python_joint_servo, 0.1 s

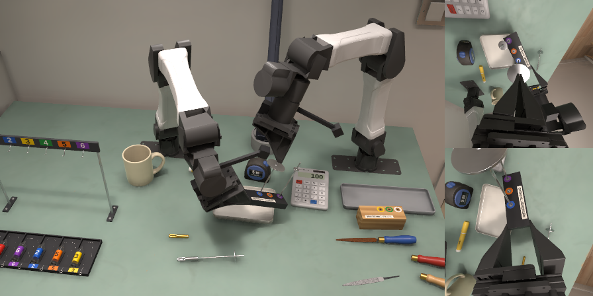R joints 26 20 87 71 68 91, 348 -46 123, -14 35 -93, 91 41 2, 39. L joints 53 6 80 71 89 -49, 300 35 206, 22 -32 -92, 95 -16 28, 2. Camera 1100 -8 891, -76 -9 -64, -12 99 0
right.servo_j([0.448, 0.351, 1.520, 1.242, 1.186, 1.592])
right.gripper.move(0.039)
left.servo_j([0.918, 0.108, 1.397, 1.244, 1.550, -0.859])
left.gripper.move(0.002)

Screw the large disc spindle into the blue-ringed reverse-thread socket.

right.servo_j([0.448, 0.351, 1.520, 1.242, 1.187, 1.594])
right.gripper.move(0.029)
left.servo_j([0.866, 0.168, 1.311, 1.287, 1.509, -0.504])
left.gripper.move(0.000)
